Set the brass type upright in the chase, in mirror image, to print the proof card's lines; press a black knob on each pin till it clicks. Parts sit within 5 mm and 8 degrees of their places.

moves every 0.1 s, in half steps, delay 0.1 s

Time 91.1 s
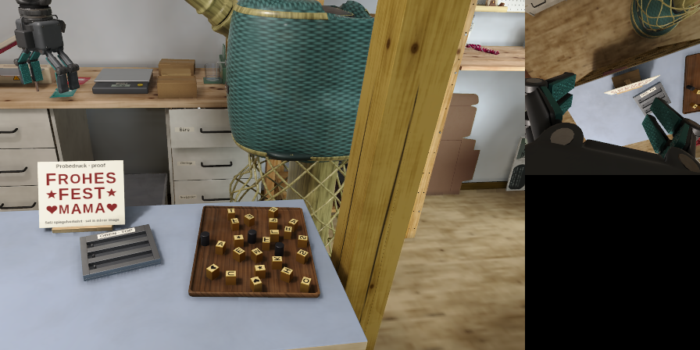C528 R380570486500600500589500455112e402490600

B510500510
B505500506
B501500505
B500500511
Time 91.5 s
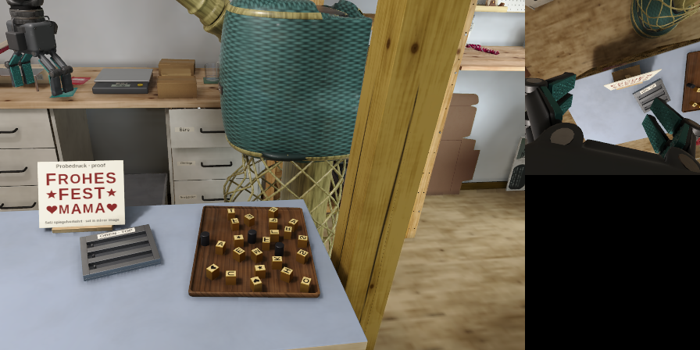C528 R379570482500600500590500457112e399490598

B500500523
R500502496 B500500534
B499500543
R503500497 B499500552
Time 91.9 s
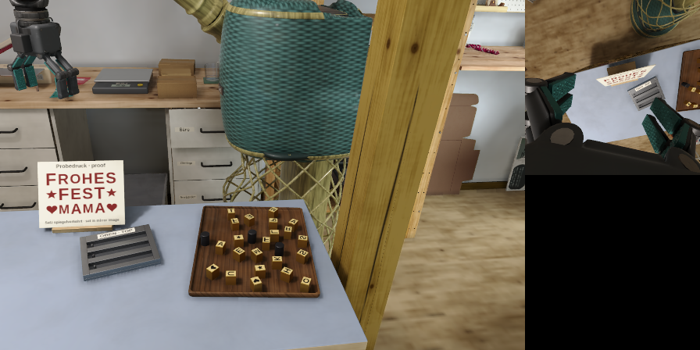C528 R388570472500600500593500464112e399490587

R504498500 B500500561
B500500567
B500500572
R503500499 B499500576
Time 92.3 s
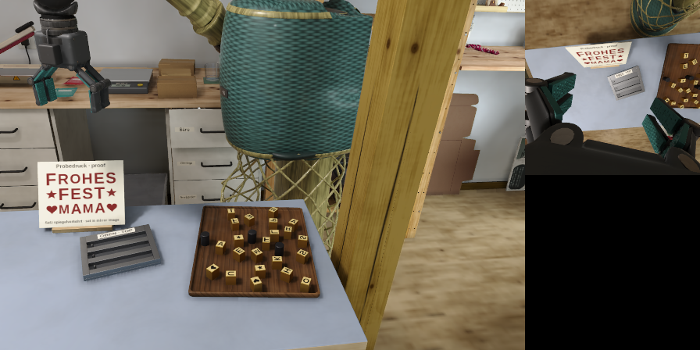C528 R414570449500600500598500482112e404490562

B499500578
B500500578
B500500577
B499500574
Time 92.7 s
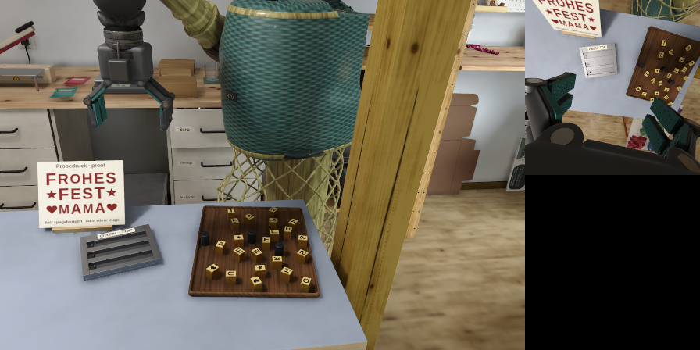C528 R452570427500600500600500505112e416490536

B499500570
B500501563
B500501556
R496500500 B499501547
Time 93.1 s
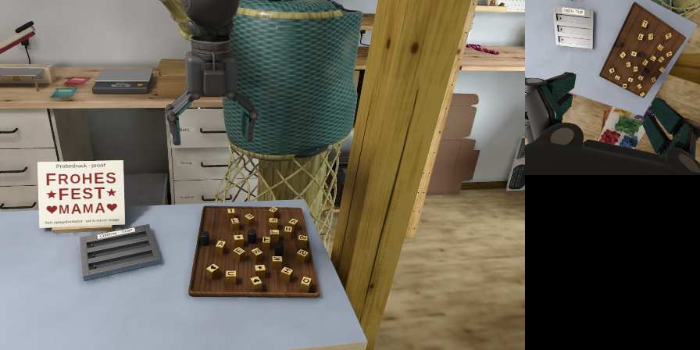C528 R489570417500600500597500526112e430490516

B499501537
B500501526
R497500501 B500501515
R494500499
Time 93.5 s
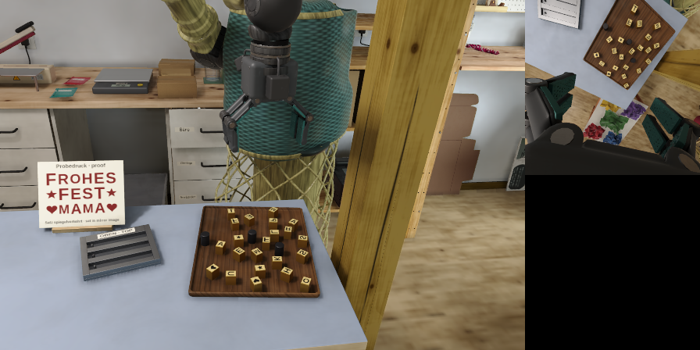C528 R507570415500600500594500535112e437490509

hold
hold
hold
hold
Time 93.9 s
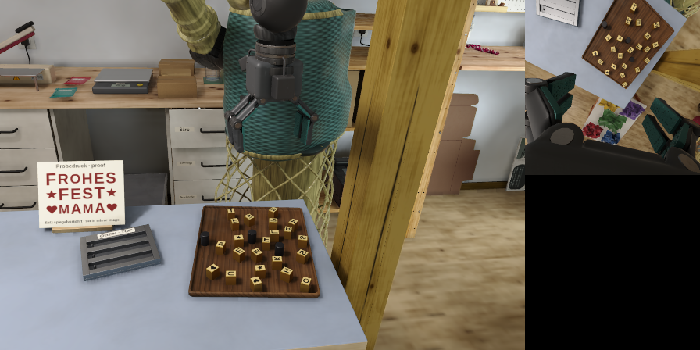C528 R507570415500600500593500536112e437490509

hold
hold
R495504515502510501500 B500500500
R491512531505522502500
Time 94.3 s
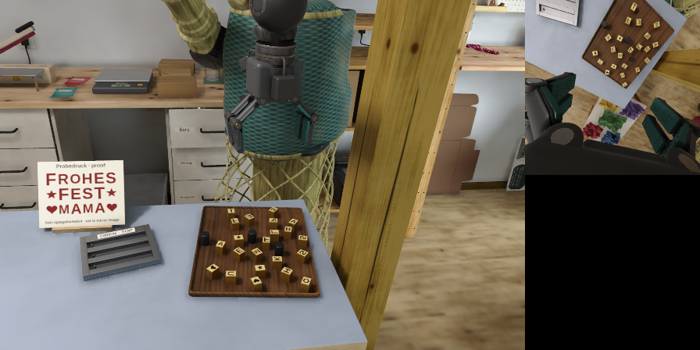C528 R507570415500600500594500535112e437489510

R482528556512538503500
R477546573518554504460e483482519
R475560581522564501460e477488518
R473572582523570497460e471494516
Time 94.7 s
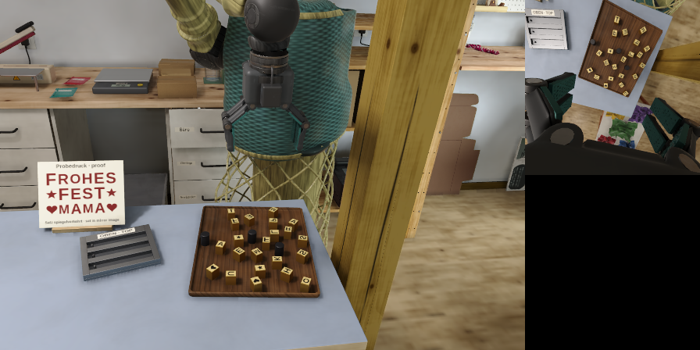C528 R503578428500599510600500502107e433485514

R474580578524570495460e466500513
R478582575523570493482e458504510
R479584572522570490500e451510511
R481586568521570487500e444514513
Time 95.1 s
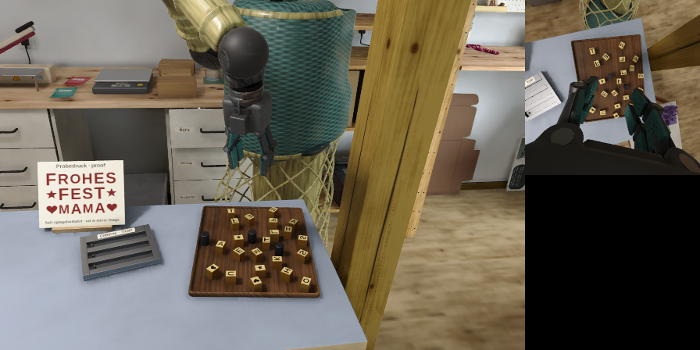C528 R498595445513596523587500451056e425486517

R482590566517570486500e435520513
R482590562514570482500
R483588554513566481500
R487580545509560484500
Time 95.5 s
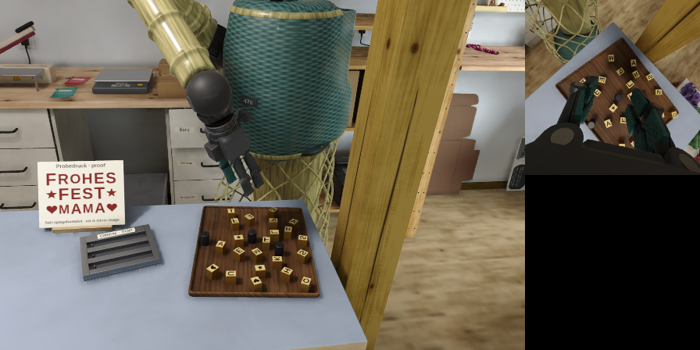C528 R494615458537590522551500414056e411491520

R493560525505540489500
R498536510501518494500
R501518503501506498500
R500508500
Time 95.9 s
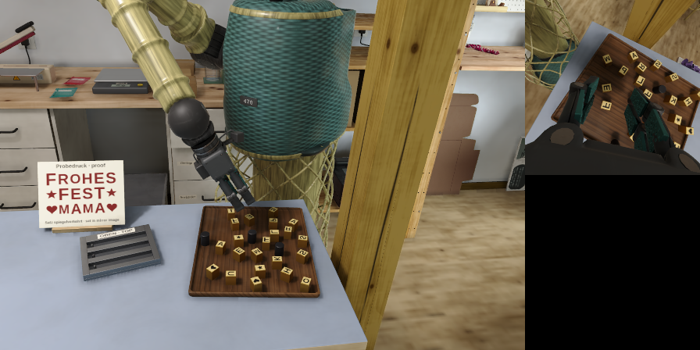C528 R493627463548587514528500404056e406495520

hold
R500500500
hold
hold
R501510498500500500478
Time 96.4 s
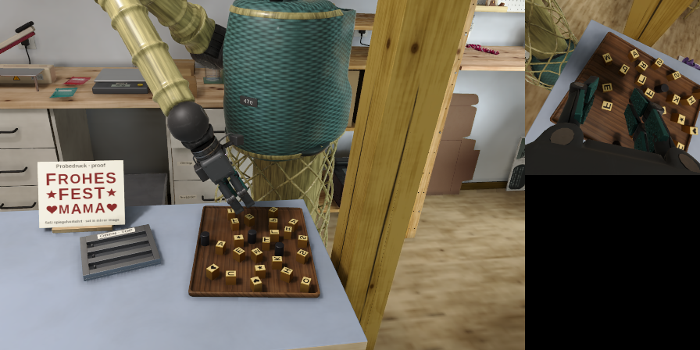C528 R493627463548587514527500404056e406495519

R501522498
R501528498
R501530498e495522487
R502530501
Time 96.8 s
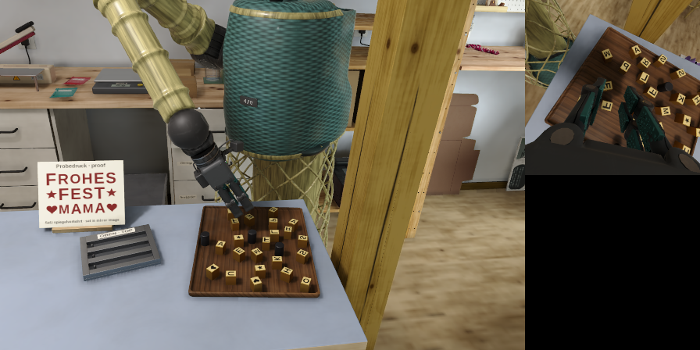C528 R493633463548587514527500404034e406499517

R499530502
R500526500
R502522501
R500514500
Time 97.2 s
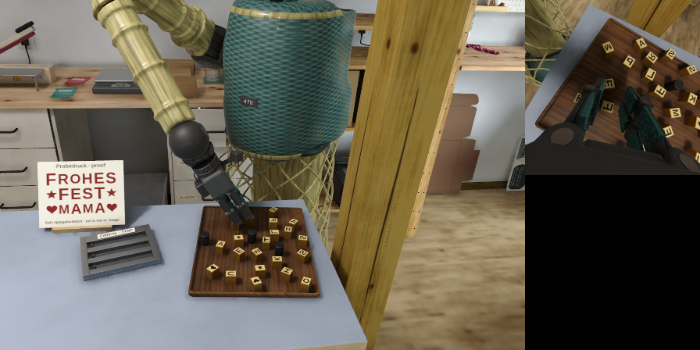C528 R493639463548587514527500404034e406502514

hold
hold
R500498500500500500466
hold
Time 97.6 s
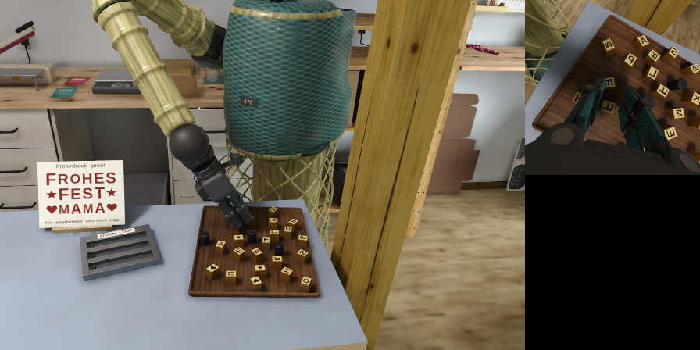C528 R493639463548587514527500404032e406503513

hold
hold
hold
hold
R500482500
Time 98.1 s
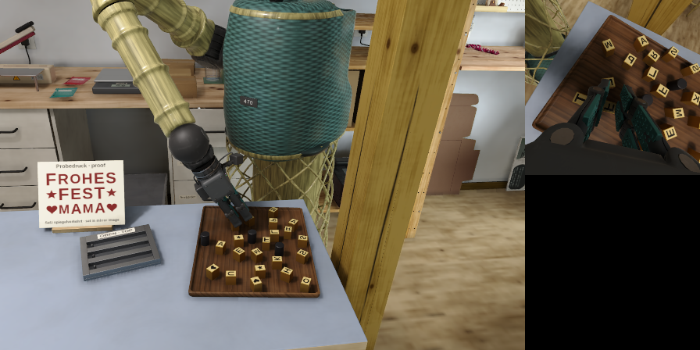C528 R493639463548587514527500404021e406503514

R500464500500496500500
R492452499500478500500
R482450496500456500500e482502507
R465460491500436500500e480522496
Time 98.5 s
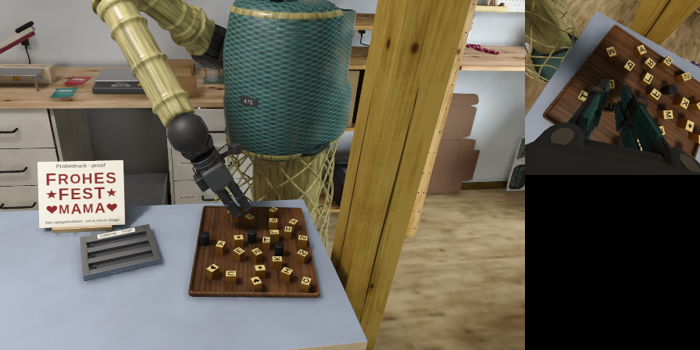C528 R491630463545587521543500410021e405500516

R452474490500424500500e487532485
R447482487500420500500e496536479
R445486487502420501500
R443490486502420501500
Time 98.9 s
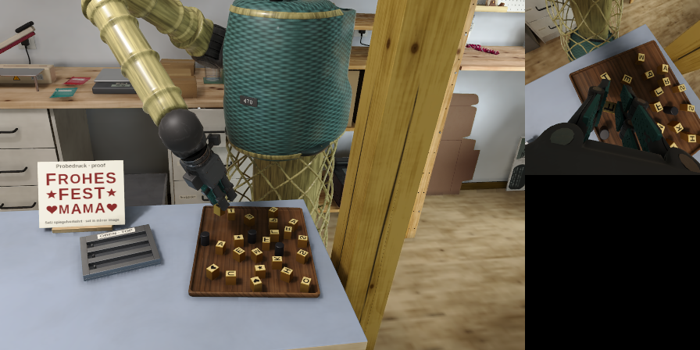C528 R479625460526587542585500448021e403507513

R444492484500418500500e519520478
R443492486499418502500e517516481
R441494485499418502500
R442494483500418500500
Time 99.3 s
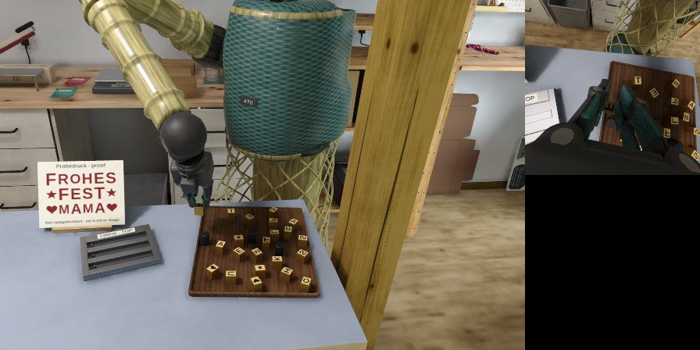C528 R466623457498587550600499505021e406510509

R442496483501420503500e511498494
R442498483499420502500e504496500
R442500483500418500500e499490506
R442498483500418500500e493486512
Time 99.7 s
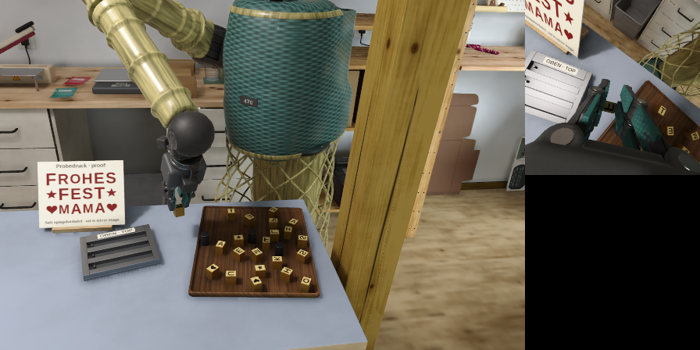C528 R454623453470587540579499561021e407509509

R442498483499418502500e486484518
R442500483499418502500e476484524
R442502483500418500500e469484530
R444504482498418499500e460484537
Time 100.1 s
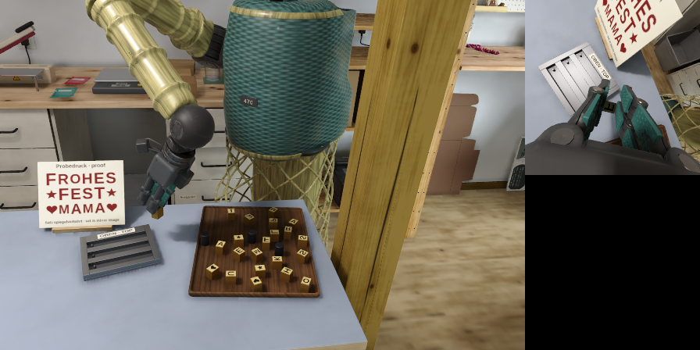C528 R441623449453587516531499595021e402506514

R444506482498418499500e450488544
R446510483500420500500e444492548
R453514484500424500500e444498548
R470518489498446499500e457504534
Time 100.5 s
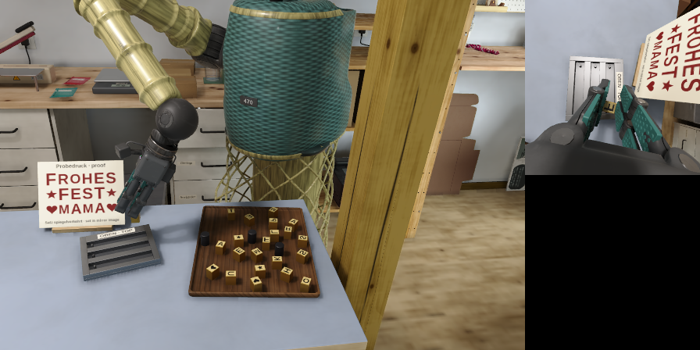C528 R429625445452587487473499596021e391504524

R488520497498472499500e479508513
R498516499500488500500e493508501
R501508498
R500502500
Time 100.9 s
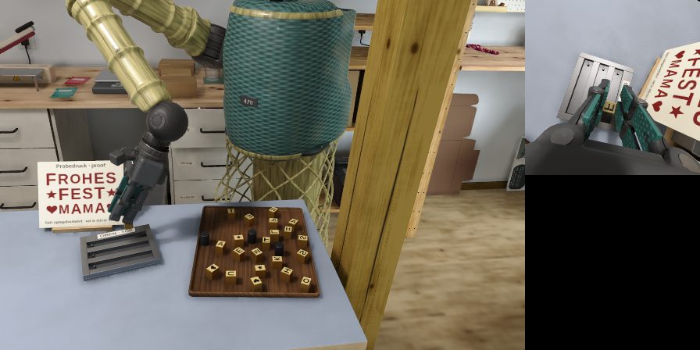C528 R427628445454587480460500592021e388506525

hold
R500500500
hold
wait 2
R507504505
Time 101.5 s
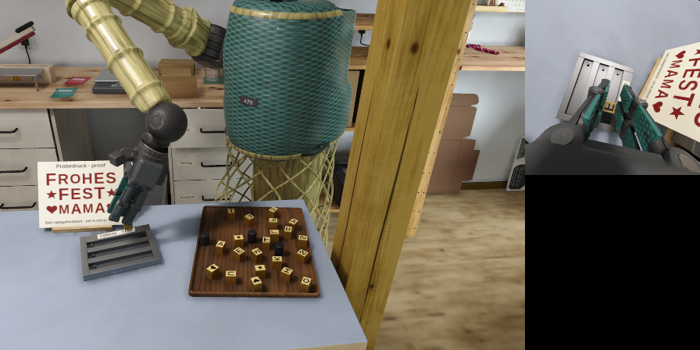C528 R427628445454587480460500592021e388506525

R511508509
R517510512
R520512515
R520514515
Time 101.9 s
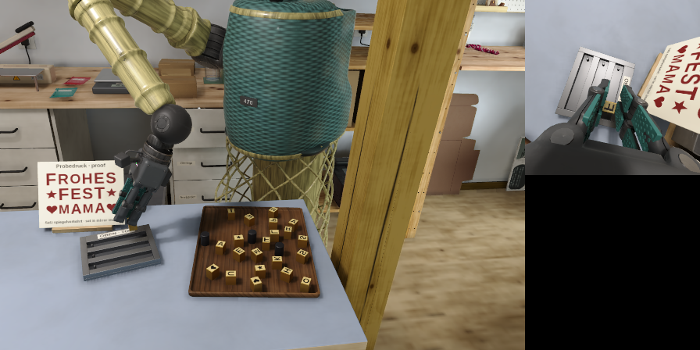C528 R430631447454587480460500592021e389506524

R518514514e502510490
R512518507
R505524504
R502526501
